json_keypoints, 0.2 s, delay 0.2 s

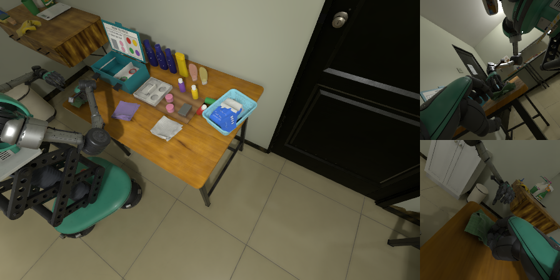R 420 46 725, 1 21 -98, 4 98 21, 1, tips 23 66 110, 21 81 125, 4 82 125, -12 82 122, -27 85 109. L 422 284 730, -3 -81 -58, 2 58 -81, 46, tips 15 -17 124, 21 -77 125, 4 -77 125, -13 -77 121, -27 -79 110. Base. Camera 98 -1014 1528, 42 30 -86, 47 -88 -7
{"right": {"points": [418.0, 20.5, 842.7, 419.2, 35.8, 723.2, 420.1, 56.1, 727.6], "thumb": [22.7, 65.8, 110.3], "index": [20.8, 81.5, 125.2], "middle": [3.9, 81.8, 125.3], "ring": [-12.5, 82.1, 121.8], "little": [-27.3, 84.5, 109.4]}, "left": {"points": [425.9, 381.0, 800.5, 422.8, 302.8, 703.8, 421.5, 264.6, 756.9], "thumb": [15.0, -16.6, 124.3], "index": [21.1, -77.3, 125.1], "middle": [4.1, -77.0, 125.4], "ring": [-12.6, -77.3, 121.5], "little": [-27.4, -79.0, 109.5]}, "base": [0.0, 0.0, 0.000]}

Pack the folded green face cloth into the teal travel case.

{"right": {"points": [418.2, 51.2, 843.8, 419.5, 66.1, 724.3, 420.4, 86.5, 728.7], "thumb": [22.7, 66.0, 110.2], "index": [20.9, 81.2, 125.4], "middle": [3.8, 82.0, 125.5], "ring": [-12.5, 82.3, 121.8], "little": [-27.3, 84.2, 109.1]}, "left": {"points": [426.0, 381.1, 800.4, 423.0, 302.9, 703.7, 421.6, 264.7, 756.9], "thumb": [15.0, -17.0, 124.8], "index": [21.2, -77.1, 125.0], "middle": [4.1, -77.2, 125.5], "ring": [-12.8, -77.1, 121.5], "little": [-27.4, -79.2, 109.5]}, "base": [0.0, 0.1, 0.000]}
